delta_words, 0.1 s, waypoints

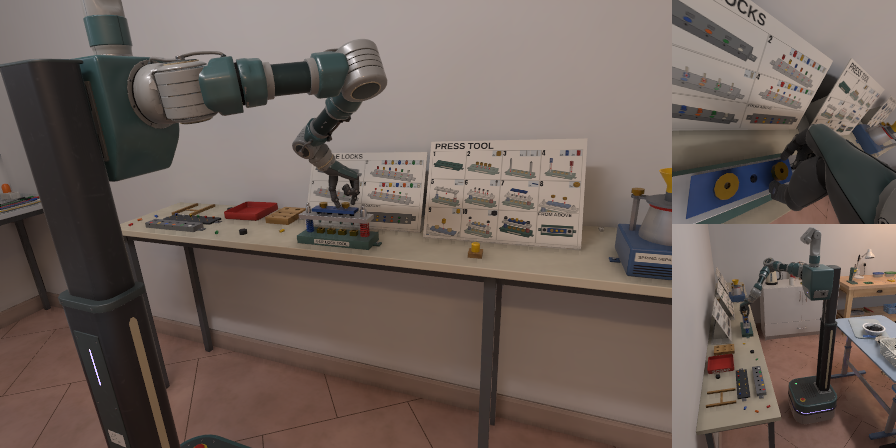R 3 327 1196, 1 100 0, 91 -1 42, 20, tips 15 22 124, 15 71 125, 6 44 74, -10 40 66, -21 39 60. Base. Camera 457, -2 31 95, 100 8 0

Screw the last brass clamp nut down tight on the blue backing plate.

R right 0 ccw 30 open 1t500500500i500500500m500500500r500500500l500500499 B500500501
